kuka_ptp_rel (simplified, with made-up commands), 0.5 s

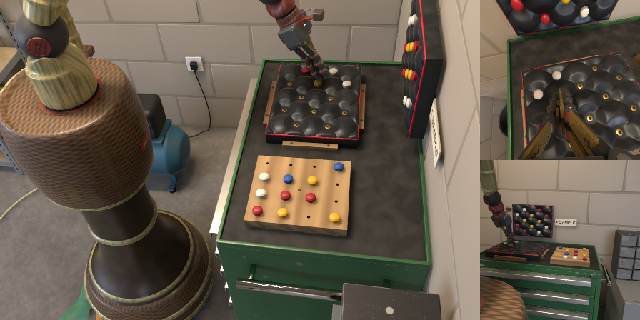R joints -19 28 21 95 -52 18 -103, 708 168 49, 48 -9 -87, -18 -98 0, 0. Torso joints 334. Camera 770 -909 899, -20 64 -74, 98 18 -11

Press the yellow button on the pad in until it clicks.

PTP_REL {A1 3.61, A2 -5.42, A3 -2.29, A4 5.59, A5 4.22, A6 1.63, A7 -3.72}
GRIP(36.0)
